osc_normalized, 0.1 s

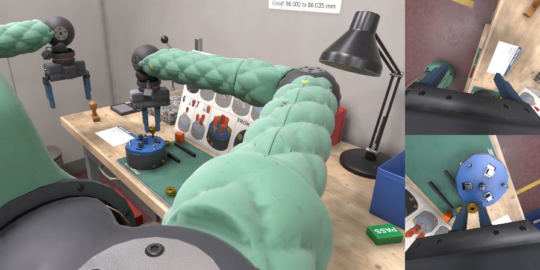R 676 384 98, 0 0 -100, -84 54 0, 23. L 564 628 169, 1 0 -100, 98 -19 1, 105. Camera 11 -320 508, 72 55 -41, 61 -80 0

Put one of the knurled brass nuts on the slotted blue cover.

[0.002, -0.001, -0.011, 0.000, 0.000, 0.000, 1.00, 0.000, 0.000, 0.000, 0.000, 0.000, 0.000, -0.91]
